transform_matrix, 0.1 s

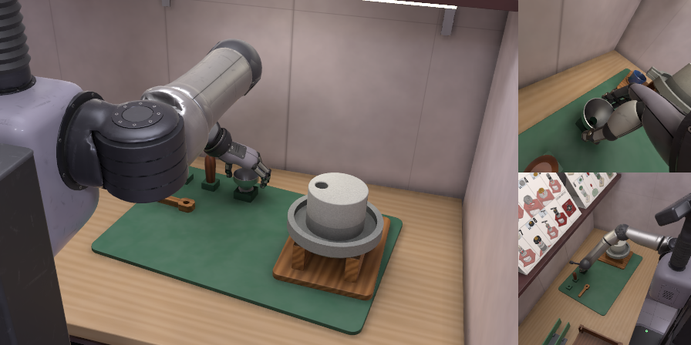R 607 -124 66, 35 4 -94, 13 -99 0, 66, tips 13 1 105, 18 79 107, 3 79 106, -10 79 102. Base. Camera -488 -460 764, 82 23 -52, 28 -96 2
matrix: 0.928 0.125 0.350 0.607 0.117 -0.992 0.044 -0.124 0.353 0.000 -0.936 0.066; gripper: 0.066; thumb: 0.013 0.001 0.105; index: 0.018 0.079 0.107; middle: 0.003 0.079 0.106; ring: -0.010 0.079 0.102
base: 0.000 0.000 0.000

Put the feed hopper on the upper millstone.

gripper: 0.062; thumb: 0.013 0.004 0.105; index: 0.018 0.086 0.105; middle: 0.003 0.074 0.106; ring: -0.011 0.075 0.102
